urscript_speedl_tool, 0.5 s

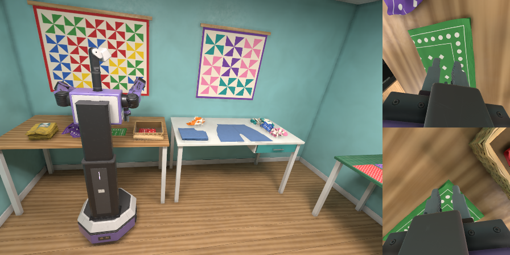R -635 785 1876, 3 100 7, 93 0 -38, 24. L -912 765 1782, 2 96 -29, 23 28 93, 24. Base. Camera 881, 4 39 92, 100 -9 0

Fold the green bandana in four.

speedl(in_tool([-0.002, -0.001, 0.000, -0.06, -0.01, 0.58]), a=5) # right
rq_move(180) # right
speedl(in_tool([-0.097, -0.001, 0.010, -0.04, 0.21, 0.63]), a=5) # left
rq_move(182) # left
set_base([0.000, 0.000, 0.000])
